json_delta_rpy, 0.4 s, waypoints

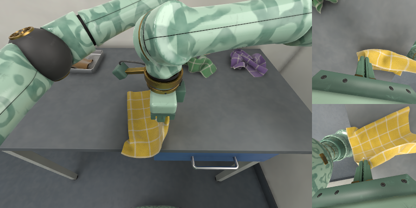R 361 -14 1011, 1 0 -100, 100 -1 1, 2. L 570 -16 1006, 1 0 -100, -100 0 -1, 2. Base. Head 0 52. Camera 159 0 1322, 61 0 -79, 0 -100 0

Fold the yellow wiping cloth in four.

{"right": {"position": {"x": -0.4, "y": 52.4, "z": 58.3}, "rotation": {"roll": 0.2, "pitch": -4.1, "yaw": 0.0}, "grip": 0.00}, "left": {"position": {"x": -1.4, "y": 53.1, "z": 57.5}, "rotation": {"roll": 0.1, "pitch": -3.8, "yaw": 0.0}, "grip": 0.00}, "base": {"forward": 0.0, "left": 0.1, "turn_left": 0.0}, "head": {"pan": 0.1, "tilt": 0.0}}
